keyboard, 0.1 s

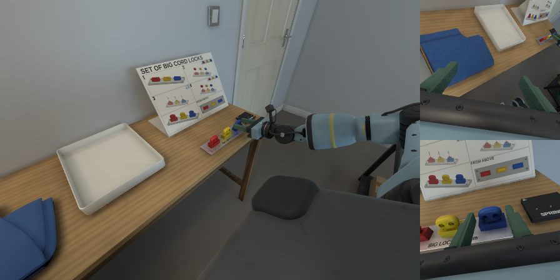R 137 400 591, -70 24 68, 70 -1 72, 53. L -449 135 -97, 7 65 76, 98 -19 7, 110. Base. Head -46 40. Camera 1224, 0 64 76, 100 0 0

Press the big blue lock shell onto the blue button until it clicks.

R> d7 r7 s7
